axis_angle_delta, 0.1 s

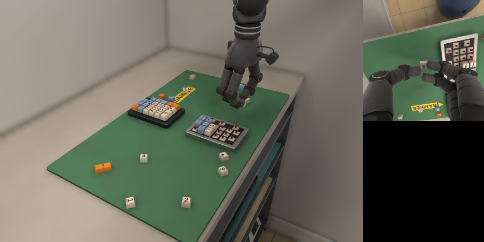R 728 -223 58, 0 0 -100, -24 97 0, 4, tips 0 -16 159, 15 15 161, -15 7 158. Base. Camera 194 257 458, 73 -41 -55, -49 -87 -1

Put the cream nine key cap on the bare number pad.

position: -0.8 5.3 0.0; rotation: 0.08 -0.01 1.00 6.5; gripper: 0.0; thumb: 0.0 0.5 -0.3; index: 0.0 -0.7 -0.3; middle: 0.0 0.0 0.0
base: 0.0 0.0 0.0
